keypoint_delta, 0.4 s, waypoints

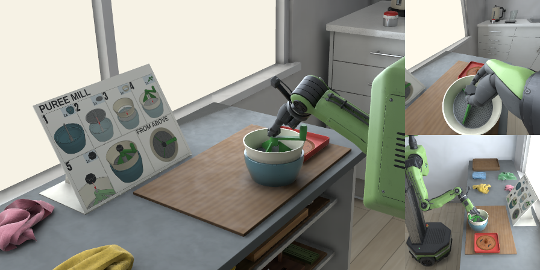R 164 612 1436, -52 80 29, 49 1 87, 17, tips 15 24 124, 16 69 126, 6 45 62, -10 43 56. Base. Camera 764, -2 40 92, 100 5 0

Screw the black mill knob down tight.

R463476530570540435566542456t500494500i499506500m500498508r500498506 B500500500
